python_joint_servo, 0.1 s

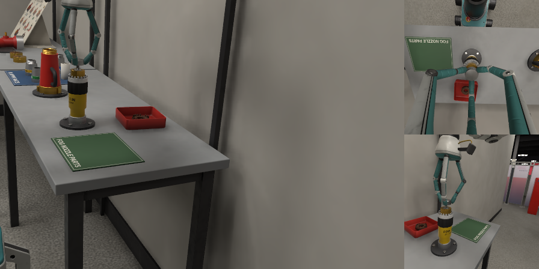R joints 86 25 -103 111 -99 78 -159, 368 9 955, 0 0 -100, 41 91 0, 28, tips 0 -19 199, 17 10 199, -19 11 199. Torso joints 470. Base. Camera 131 -1207 1189, 46 83 -33, 89 -45 10
arm.servo_j([1.499, 0.437, -1.789, 1.934, -1.731, 1.366, -2.771])
arm.gripper.move(0.028)
arm.move_thumb(0.000, -0.019, 0.199)
arm.move_index(0.017, 0.010, 0.199)
arm.move_middle(-0.019, 0.011, 0.199)
torso.move(0.470)
base.move(0.000, 0.000, 0.000)

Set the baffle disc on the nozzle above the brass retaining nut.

arm.servo_j([1.490, 0.436, -1.795, 1.930, -1.741, 1.359, -2.771])
arm.gripper.move(0.013)
arm.move_thumb(0.000, -0.007, 0.195)
arm.move_index(0.000, 0.001, 0.193)
arm.move_middle(0.000, 0.001, 0.192)
